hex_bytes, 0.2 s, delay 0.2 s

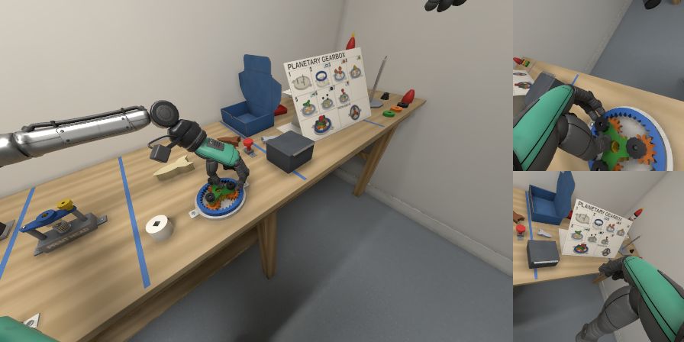R 238 -5 263, 0 100 1, 9 0 100, 96, tips 15 -12 123, 21 106 124, 4 106 125, -13 107 122, -28 104 102. L -96 328 326, -1 100 -1, -100 -1 -6, 31, tips 15 -24 124, 24 -71 125, 7 -70 125, -10 -40 60, -22 -40 54. Base. Camera 382, -5 66 75, 100 7 0

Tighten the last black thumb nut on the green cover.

80080080080080080000080080080080080080080080080080080080080080080080D7FD7FF8068133D2AD28008008008008008008008008008018028147FA800814800800800
